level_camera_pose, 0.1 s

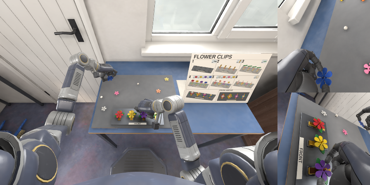R 31 599 247, 0 100 0, -88 0 47, 22, tips 17 21 107, 17 71 108, 6 45 63, -11 43 56, -22 42 51. L -194 568 492, 0 100 0, -78 0 -62, 18, tips 16 -23 107, 18 -69 108, 7 -44 66, -10 -42 59, -21 -41 53. Base. Head 0 56. Camera 628, 0 83 56, 100 0 0
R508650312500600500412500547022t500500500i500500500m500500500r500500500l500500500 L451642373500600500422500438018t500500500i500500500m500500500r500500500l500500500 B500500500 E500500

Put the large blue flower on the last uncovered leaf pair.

R508650312500600500412500547028t499495500i499507500m500499503r500499502l500499501 L451642373500600500422500438003t499498499i500505498r500501500
